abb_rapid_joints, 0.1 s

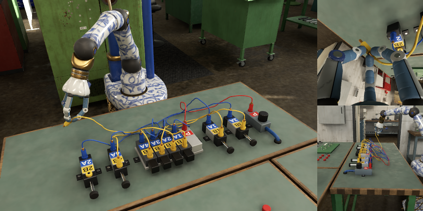R joints 26 27 -10 72 -9 57 -58, 543 -377 177, 22 -40 -89, 89 46 1, 10, tips 0 -18 146, 10 4 145, -9 4 145. Torso joints 431. Base. Camera 1383 -368 701, -79 31 -53, 39 92 -3
MoveAbsJ [26.0,27.0,-10.3,72.4,-9.1,56.8,-58.0], vmax, fine, tool0;
g_MoveTo 9.7;
Set_thumb [0.0,-17.7,146.5];
Set_index [10.2,4.1,145.3];
Set_middle [-9.0,4.0,145.1];
Set_torso [431.5];
Set_base [0.0,0.0,0.0];

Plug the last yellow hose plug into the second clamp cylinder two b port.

MoveAbsJ [26.1,31.1,-10.1,65.0,-4.1,57.8,-49.6], vmax, fine, tool0;
g_MoveTo 0.0;
Set_index [2.4,4.0,142.0];
Set_middle [-1.4,3.2,141.8];
